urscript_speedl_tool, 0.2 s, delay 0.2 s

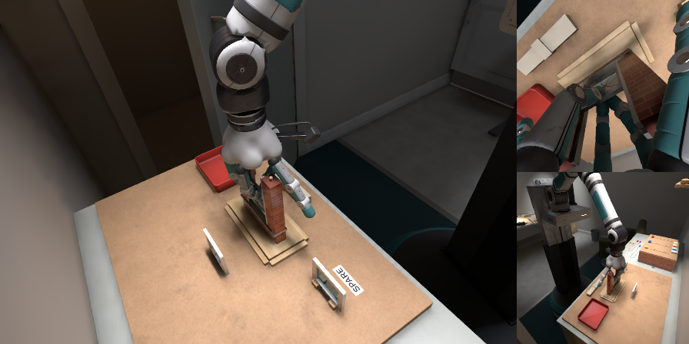R -48 428 424, 0 100 0, -86 0 -51, 3, tips 0 -9 147, 108 -35 133, 6 8 147, -6 7 148, -107 -35 134. Camera 551, -8 67 74, 99 11 0

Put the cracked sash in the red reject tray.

speedl(in_tool([-0.001, 0.000, -0.132, 0.00, 0.00, 0.00]), a=5)
rq_move(255)
set_thumb([0.000, 0.000, 0.000])
set_index([-0.017, 0.005, 0.009])
set_middle([0.000, 0.000, 0.000])
set_ring([0.000, 0.000, 0.000])
set_little([0.018, 0.006, 0.010])
